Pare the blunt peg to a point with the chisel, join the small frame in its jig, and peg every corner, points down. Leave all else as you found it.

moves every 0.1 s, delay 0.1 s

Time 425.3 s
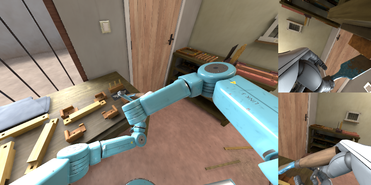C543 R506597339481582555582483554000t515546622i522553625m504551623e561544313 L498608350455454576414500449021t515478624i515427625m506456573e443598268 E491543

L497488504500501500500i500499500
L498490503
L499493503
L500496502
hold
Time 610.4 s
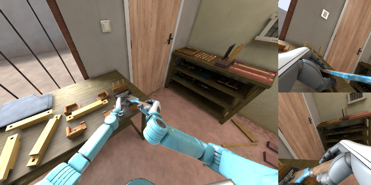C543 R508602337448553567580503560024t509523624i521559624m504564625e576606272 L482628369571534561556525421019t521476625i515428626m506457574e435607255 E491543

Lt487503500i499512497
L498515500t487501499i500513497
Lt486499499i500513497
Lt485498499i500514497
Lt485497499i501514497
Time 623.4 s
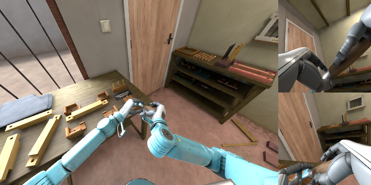C543 R512600328452555569579494561037t515520624i521572625m504572626e580606268 L505606337581543540487580441013t515476624i516441625m507455563e418607248 E491543

R502501496504502496500e498504492
R502502497503501495500e497506489
R502502497504501495500t499503500
R502501497504502496500e498504491
R501501498t498504500
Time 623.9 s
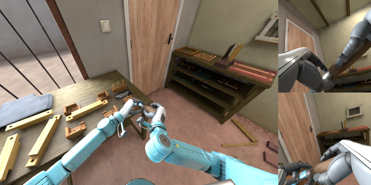C543 R514600327458553573580483558037t517520625i521572625m504572626e579608264 L505606336581543540487580442013t515476624i516441625m507455562e418607248 E491543

hold
R501501500500500499500t498503499
R501500500
Rt497503499
hold
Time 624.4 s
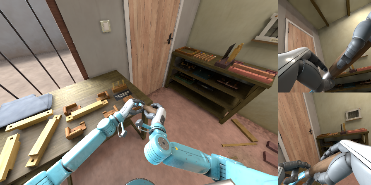C543 R514601326460553575580480557036t516521625i521572625m504572626e578609263 L505606337581543541487580442013t516476624i516441625m507455562e418607248 E491543

R499501500t499501500i500495500m500494500
R499503501
R499503502t499500500i500495500m500494500
Ri500495500m500494500
Rt500501500i500495500m500494500
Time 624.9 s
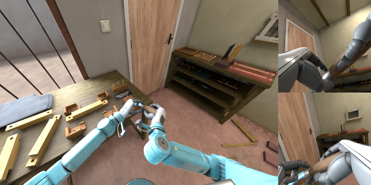C543 R514601327460553575580480557030t515521625i521567625m504566626e578609263 L505606337581543541487580441013t515476624i516441625m507455562e418607248 E491543

Rt500501500i499500500m500497500
R499501500t500510498i499495498m501498498
Rt501520495i499490496m501495497
Rt501526493i500485495m501492496
Lt503481495i502514495
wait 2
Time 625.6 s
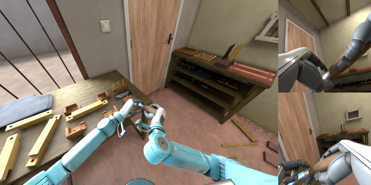C543 R514601327460553575580480557026t516523624i522565625m504564625e578609263 L505606337581543541487580441013t515477624i516441625m507455562e418607248 E491543

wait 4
Lt502490498i501507498
Lt500501500i500501500
Li500499500
Lt501501500i500498500
Lt501500500i500497500
Lt501501500i499496500
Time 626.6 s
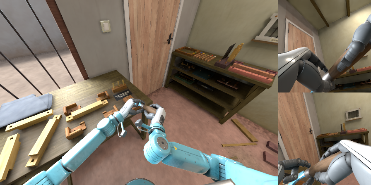C543 R514602327460553575580480557026t515523624i522565625m504564625e578609263 L505606337581543540487580442018t514480625i516439625m507455562e418607248 E491543

Lt501504499i499490500m500501504
hold
Lt501502500i500493500m500501508
Lt500498500m500501507
Lt500496500m500500506
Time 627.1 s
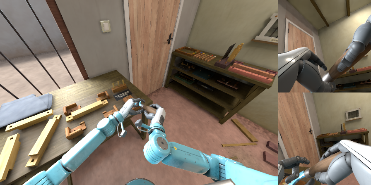C543 R513602327460553575580480557026t515523624i522564625m504564625e578609263 L505606337581543540487580442026t515484624i515429625m507457569e418607248 E491543

Lt500495500i500499500m500500504
L498500499
Rt503524493 L495498497
L490495495
L485492493
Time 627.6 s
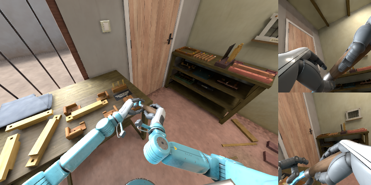C543 R513602327460553575580480557026t515523624i522564625m504564625e578609263 L503605336581543541487580442022t515479624i515427625m507457574e417606248 E491543

L481493493499499499500
L479495495497497497500
L479501500494495495500
L481507506492493493500
L483512512491490492500
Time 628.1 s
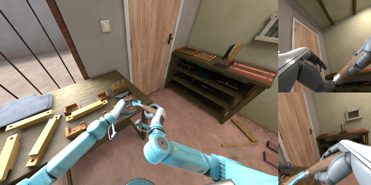C543 R513602327460553575580480557026t515523624i522565625m504564625e578609263 L493603334581541542494577436022t515479624i515427625m507457574e409605243 E491543

L486516515489489491500
L486518516488488490500
L486518516488488490500
L486518516488488491500
L486518516488488491500
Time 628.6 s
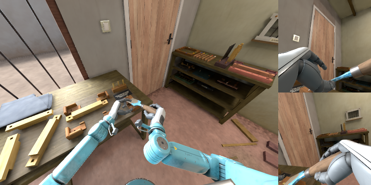C543 R513602327460553575580480557026t515523624i522565625m504564625e578609263 L485612342578537550520561423021t515479624i515427625m507457574e417610238 E491543

Rt504524493i498485495 L486518516489488490500
L486518516489488490500
L487517515489488491500e515503502
L489514513490490492500e511502503
L491511510492492494500
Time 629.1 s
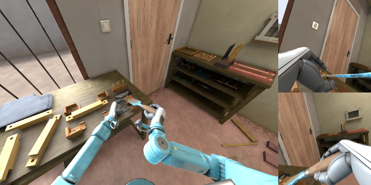C543 R513602327460553575580480557026t516523624i521565625m504564625e578609263 L478621351573535559545539420021t515479624i515427625m507457574e426612237 E491543

L494507507494495496500
L496504505497497498500
hold
L500500500500499500500
hold
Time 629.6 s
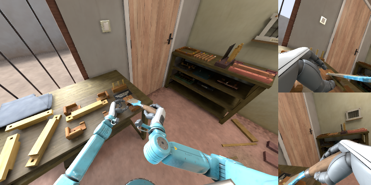C543 R513602327460553575580480557026t516523624i521565625m504564625e578609263 L476624354571536561552531421021t515479624i515427625m507457574e429613238 E491543

hold
R501496496497503502500e490505492 L505502502499500500500t500498500i500502500
R502493493494505504500e481509486 L510503505498500499500t500496500i500504500
R503492492494504503500e483508486 L513503505i500504500
R504493493496502500500e490505490 L513503505498500499500t500496500i500504500
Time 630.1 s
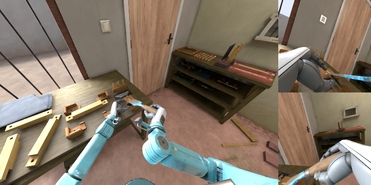C543 R514600325461556574583486554026t516523624i521565625m504564625e575611260 L478624355571536561553529420018t516477624i515430625m507457574e431613239 E491543

R503495495e496502494 L513502507499500499500t500496500i500504500
Re499501498 L513502508t500498500
L513501509t501488497i502513497m500500498
L513502509499500500500t499499500i500502500m499499500
R499500501t502524493e499501497 L507505505498500499500t500491498i501508498m500500499
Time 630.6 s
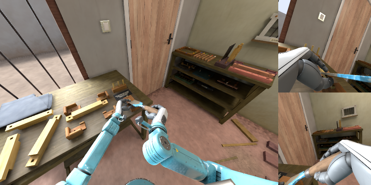C543 R515599323463558573583486554026t516523624i521565625m504564625e572612257 L485626359571536560553528420005t516468623i516440624m507457573e438612243 E491543

R498501503501500501500e497502494 L501510501496500498500t499504501i499494501m500500501
R497502503e498502495 L498513499495500497500i499495501m500500501
R497503504501500501500e499501498 L497517499494500497500i498494501
R498502504 L497516499
L497515499496499500500t498503501
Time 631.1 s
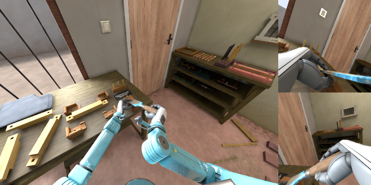C543 R514600325462556574584486553026t514523624i521565625m504564625e571613256 L486627360574535558554522419010t517469624i516433625m506457574e439611246 E491543

Lt498503501i498500500
Lt497504501i498501500
Lt496503501i497502501
L498515499i497502500
R497503505500500502500 L499517500497499501500t495503500i497502500
R496505508499501504500 L500519501498500502500i497502499
R494505510 L499519502t494503500i497503499
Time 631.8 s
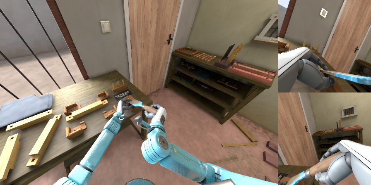C543 R514600325462556574584487553026t514523624i521565625m504564625e571613256 L486627361573534559555522419012t517472625i516433626m506457574e439611246 E491543

R493504511500500502500t507523494i499486496m500490497 L496519504
R492505512t504523494m500491497 L495519505t493503500i497504499
R493504511 L495519504i497507499
R493503509 L496519502t492503500i498509499
R493503510 L495519503t491503500
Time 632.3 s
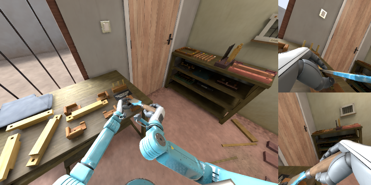C543 R513600328462554575585489552026t513524624i521565625m503564625e569613257 L485627363574534559554523419014t518472624i515429626m506456574e440611248 E491543

R493505511 L495520504t491502500i499510498
R492506513 L494520505i499510498
R491506514 L494520506t490499499i499509498
R490507515500499501500 L493520506t490498499i499508498
R489508516 L493520506i499507498
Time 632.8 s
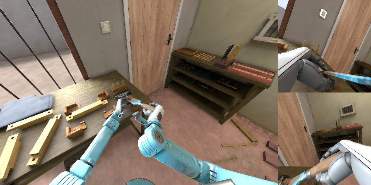C543 R512600330462554575585489551025t512524624i521564625m503564625e567613259 L484627365574533559554523419015t517476625i515435626m506457574e438610251 E491543

R490506515 L494520505t489497499
R491506513 L495520504t489497498
R490507515 L494520505t489497498
Lt489498498i499508498
hold
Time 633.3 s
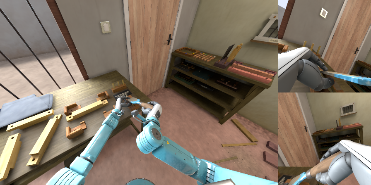C543 R510600332462554575585489551025t512524624i521564625m503565625e565613260 L482627368574534559554523419011t516472624i515434626m506456574e438609253 E491543

Lt489499499
hold
Li500509497
Lt489502500
Lt489503500i500510497
Lt489504500
hold
Lt489505500i500511498
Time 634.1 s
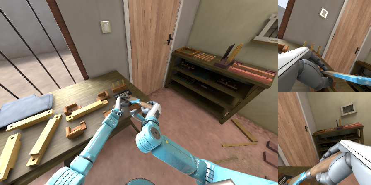C543 R510600333461553575585489551025t512524624i521564625m503564625e565613260 L482627368574534559554523419009t516469624i515433625m506456574e438609253 E491543

hold
Lt488506500i500512498
Li500513497
Lt488506500i501513497
Lt488507499i501513496
R495506507 Li501514496
R497506504499499501500 L501515499497499503500t488507500
R499505501 L502509499498499504500t488507500
